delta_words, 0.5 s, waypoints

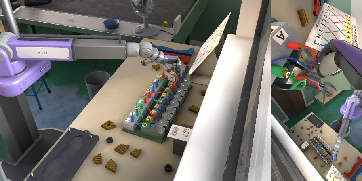R 188 877 1265, 52 70 -48, 65 3 76, 0, tips 15 37 122, 16 61 122, 7 33 73, -8 29 65, -17 31 58. Base. Camera 962, -3 61 79, 100 4 0

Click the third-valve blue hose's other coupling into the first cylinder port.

R left 2 down 7 tipaway 3 tipright 2t501508497i501492498m500500500r500500498l501500501 B500500500
